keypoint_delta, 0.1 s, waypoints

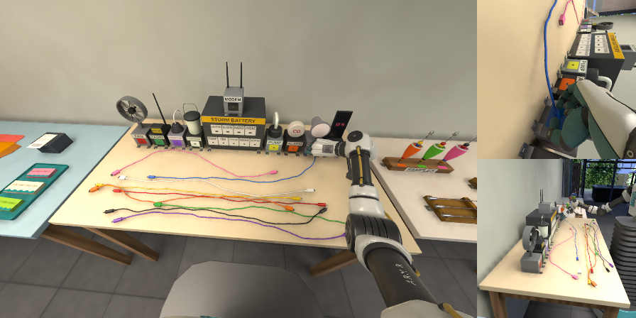R 360 551 556, 6 68 73, -100 0 9, 8, tips 18 30 106, 18 63 108, 6 44 71, -10 39 62, -22 39 57. Base. Camera 582, 0 74 68, 100 1 0

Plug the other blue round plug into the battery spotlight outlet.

R500488489503500500494501500t500500500i499501500m500499503r500500504l501499503 B499500500
